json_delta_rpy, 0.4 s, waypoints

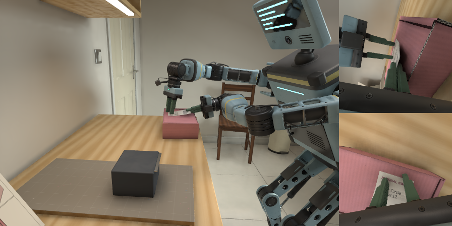R 666 -190 940, 15 7 -99, 39 -92 0, 30. L 571 -181 939, 98 -1 -22, -22 -1 -98, 0. Base. Camera 789 809 1228, -12 -95 -29, -99 12 1

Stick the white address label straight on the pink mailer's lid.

{"right": {"position": {"x": -0.9, "y": 0.2, "z": -4.8}, "rotation": {"roll": 0.1, "pitch": 0.3, "yaw": 0.1}}, "left": {"position": {"x": -1.1, "y": 0.2, "z": 3.0}, "rotation": {"roll": 0.1, "pitch": 0.0, "yaw": -0.1}, "grip": 0.12}, "base": {"forward": 0.0, "left": 0.1, "turn_left": 0.0}}
